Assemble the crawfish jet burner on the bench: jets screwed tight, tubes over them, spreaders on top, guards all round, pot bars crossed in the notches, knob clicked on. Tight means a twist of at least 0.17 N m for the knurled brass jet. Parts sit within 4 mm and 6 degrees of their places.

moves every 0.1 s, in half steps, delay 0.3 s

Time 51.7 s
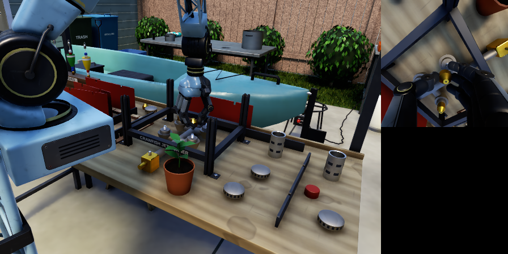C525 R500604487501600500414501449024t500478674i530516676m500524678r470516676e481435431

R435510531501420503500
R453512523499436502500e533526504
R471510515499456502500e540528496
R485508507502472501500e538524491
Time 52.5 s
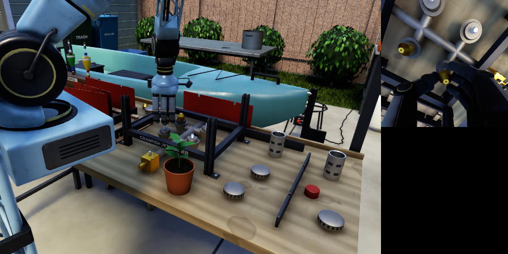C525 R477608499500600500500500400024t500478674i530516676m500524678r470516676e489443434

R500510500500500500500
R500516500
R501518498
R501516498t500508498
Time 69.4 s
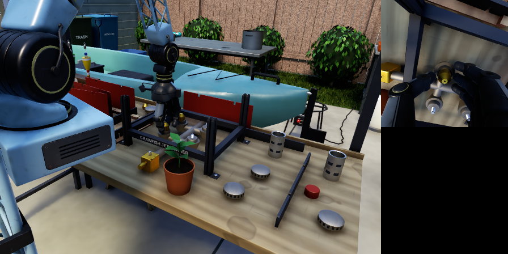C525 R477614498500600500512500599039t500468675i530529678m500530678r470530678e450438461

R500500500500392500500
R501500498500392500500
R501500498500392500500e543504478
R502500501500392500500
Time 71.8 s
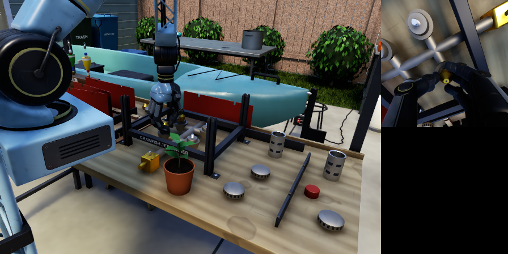C525 R478614499499600500404499472024t500480674i530508674m500527679r470511674e474440448

R500498496498608499500
R499500497498608499500
R497500497498610499500i500499500m500475493r500498500
R496500499500610500500
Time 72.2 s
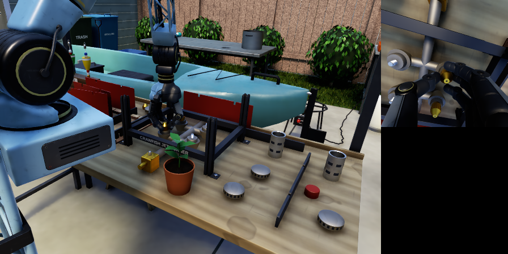C525 R478614498499600500415499552024t500480674i530507674m500527679r470509674e465438453

R496500499498608499500
R496500499498608499500e442500529
R496500500498610499500t500520492i500499500m500474492
R496500500498610499500
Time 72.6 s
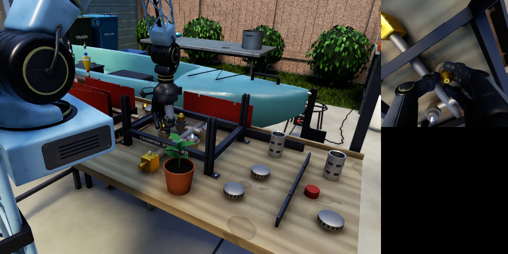C525 R477614497499600501490499600024t500480675i530506674m500527679r470507674e456438457

R496500500498608499500
R496500500497608501500
R497500503497608501500
R497500503497608501500t500520491i500499499m500472491r500499499
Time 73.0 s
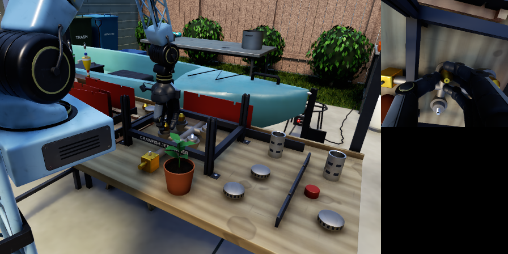C525 R477614497500600501558499581023t500480675i530505674m500527680r470507674e445438463

R497500503497610501500
R499502504499610502500
R499500502499608502500
R499500502499606502500e443520532
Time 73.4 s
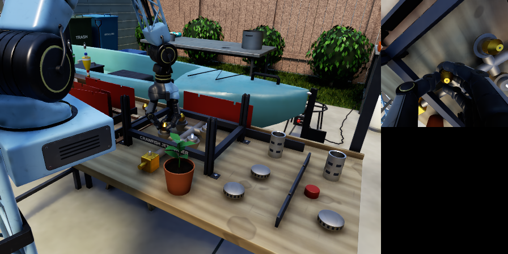C525 R476614498500600500599500513023t500481675i530504673m500527680r470506673e434440468

R501500503497604501500
R501500503497604501500m500475492
R506500507499604502500m500472490
R510500508499602502500m500471490
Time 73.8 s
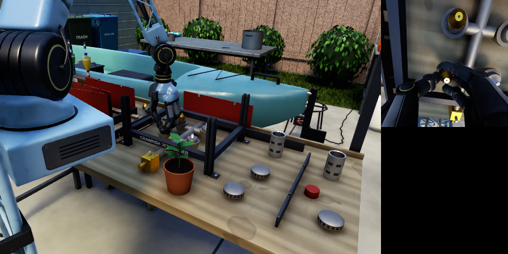C525 R475614498500600500580500440023t500481675i530504673m500527680r470506673e423444475

R509500505500598500500i500502502
R511500504500598500500i500504503m500470489
R513500501500598500500t500518492i500508504e461530524
R514500497502598501500e462530522
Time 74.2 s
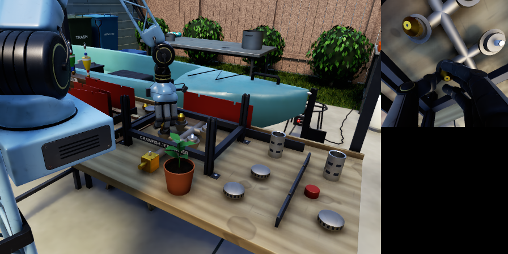C525 R475614500500600500513500401021t500483674i530498671m500528680r470506673e413449480

R515500495502598501500t500518492i500510505m500478494
R519500490500598500500t500508497i500507504m500491498
R518502486500596500500t500498500i500504503m500501500
R518502481501590498500t500497500i500507504m500502500r500501500
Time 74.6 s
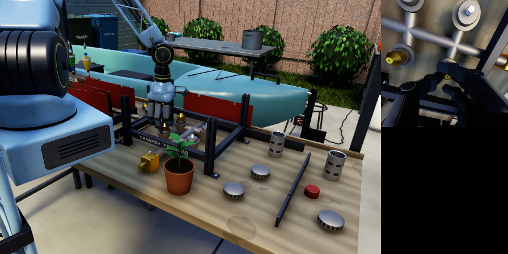C525 R475614501499600500455500411017t500485674i530490666m500526680r470506673e403455484

R517502479500580500500t500497500m500503500e484524515
R516500476498562499500t500496500i500511506m500503500r500502500
R516500474498536499500t500495500i500513507m500503500r500503500
Rt500489501i500524511m500505499r500509501
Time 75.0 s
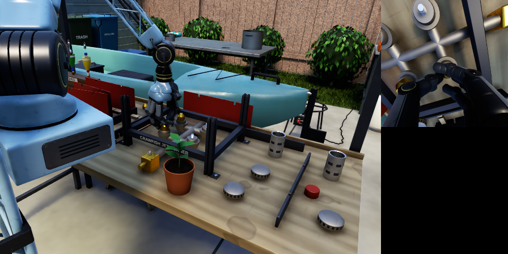C525 R476614502499600501411500455019t500485674i530485662m500528680r470507673e398461487

Rt500481502i500536515m500505499r500515503
Rt500475502i500551516m500505499r500517504
R498502493t500484501i500538508m500502499r500514503
Rt500496501i500514503m500499499
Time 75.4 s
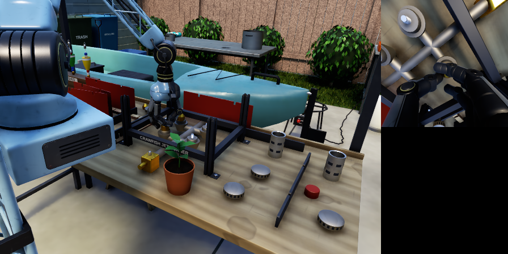C525 R479614499500600501405500469036t500474675i530510674m500533679r470518675e398462488

R497498501t500503500i500499500m500497499r500504501
R500488500m500497500r500502501
R503476499500496500500t500503500m500497500
R508462497500490500500
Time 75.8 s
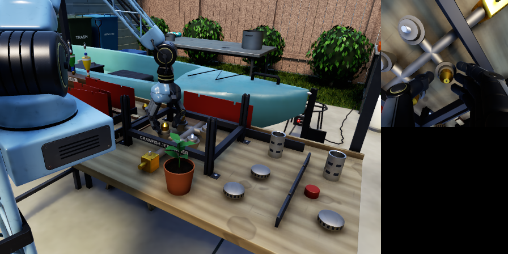C525 R478614499500600500405500469043t500466676i530532678m500533678r470529678e397462488

R518452492500484500500t500500501i500501500m500499500r500502500
R534446489500474500500t500499500i500501500
R552448488500464500500m500501500r500501500e535470481
R573460483500456500500e556478489
